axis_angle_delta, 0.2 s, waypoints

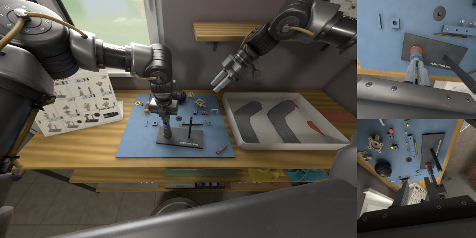R 541 -244 1098, 6 55 -83, -99 11 0, 38. L 490 -13 962, 0 1 -100, -28 -96 -1, 7. Base. Head -9 50. Camera 127 -13 1401, 64 -10 -76, -16 -99 0

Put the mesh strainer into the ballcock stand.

right position: 0.0 0.0 0.0
left position: 0.0 0.0 0.0; rotation: 0.99 -0.11 -0.01 0.5; gripper: 1.4
base: 0.0 0.0 0.0
